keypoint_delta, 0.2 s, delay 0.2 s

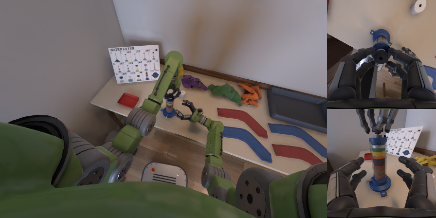R 118 653 411, -82 0 57, 57 0 82, 78, tips 18 -47 147, 18 47 147, -18 47 147, -18 -47 147. L 46 564 448, 0 100 0, 98 0 20, 29, tips 19 22 147, 18 -23 146, -18 -23 146, -18 22 146. Base. Camera 787, 0 85 52, 100 0 0

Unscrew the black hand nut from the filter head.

R500500500497500496502500504i500500500m500500500r500500500 L501500500487499498511499500t500495500i500505500m500505500r500496500 B500500500
